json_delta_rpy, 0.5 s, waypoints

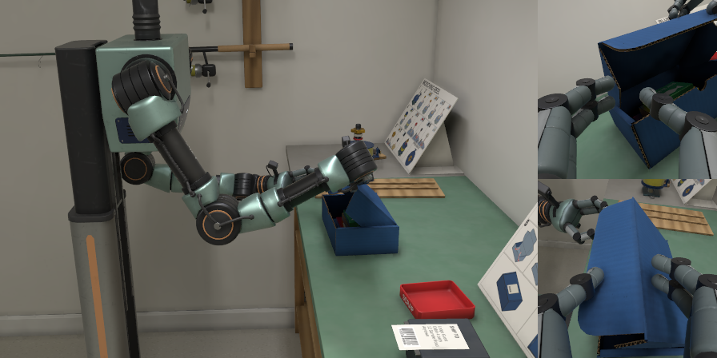R 525 -71 176, 3 88 -47, 99 4 14, 50, tips 0 -34 145, 12 33 147, -12 33 147. L 473 104 111, 89 -43 18, -34 -86 -39, 26, tips 0 22 145, 12 -21 147, -12 -20 146. Base. Camera 319 -1524 664, 1 95 -31, 100 -2 -2

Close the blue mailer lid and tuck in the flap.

{"right": {"position": {"x": 0.7, "y": 0.1, "z": -0.6}, "rotation": {"roll": -0.1, "pitch": 0.2, "yaw": 0.0}, "thumb": {"thumb_x": 0.0, "thumb_y": -0.2, "thumb_z": 0.8}, "index": {"index_x": 0.0, "index_y": -0.3, "index_z": 0.0}, "middle": {"middle_x": 0.0, "middle_y": -3.2, "middle_z": 0.2}}, "left": {"position": {"x": -7.3, "y": 39.8, "z": 9.0}, "rotation": {"roll": -4.4, "pitch": 14.2, "yaw": -13.0}, "grip": 0.21, "thumb": {"thumb_x": 0.0, "thumb_y": 0.9, "thumb_z": 0.1}, "index": {"index_x": 0.0, "index_y": 0.5, "index_z": -0.4}, "middle": {"middle_x": 0.0, "middle_y": -0.8, "middle_z": -0.1}}}
